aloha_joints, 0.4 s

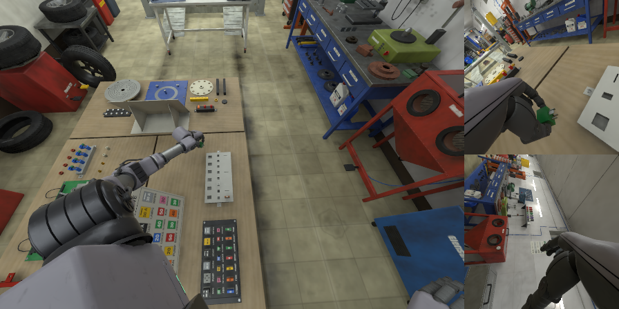R joints -11 52 135 154 46 -163, 509 -376 1270, 72 -62 -30, 67 53 52, 96, tips 15 -12 123, 26 105 124, 5 106 125, -16 106 122, -40 102 103. L joints -6 40 70 33 -37 24, 388 616 904, -4 -8 -100, -87 -50 7, 12, tips 14 -28 124, 22 -64 125, 5 -44 63, -12 -43 55, -28 -40 51. Torso joints 667. Base. Camera 201 51 1763, 31 38 -87, 78 -63 0
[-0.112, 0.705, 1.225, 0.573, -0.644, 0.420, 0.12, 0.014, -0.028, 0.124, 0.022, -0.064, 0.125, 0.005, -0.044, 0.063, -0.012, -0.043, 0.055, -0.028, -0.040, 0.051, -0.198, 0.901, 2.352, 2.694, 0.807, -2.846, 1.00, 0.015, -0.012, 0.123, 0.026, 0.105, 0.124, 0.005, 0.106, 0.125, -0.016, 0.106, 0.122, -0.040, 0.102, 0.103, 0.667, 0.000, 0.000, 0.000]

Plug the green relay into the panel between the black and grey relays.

[-0.113, 0.655, 1.260, 0.308, -0.786, 0.860, 0.00, 0.017, -0.043, 0.120, 0.021, -0.050, 0.121, 0.005, -0.044, 0.063, -0.012, -0.043, 0.055, -0.028, -0.041, 0.051, -0.198, 0.901, 2.352, 2.694, 0.807, -2.846, 1.00, 0.015, -0.012, 0.123, 0.026, 0.105, 0.124, 0.005, 0.106, 0.125, -0.016, 0.106, 0.122, -0.040, 0.102, 0.103, 0.667, 0.000, 0.000, 0.000]
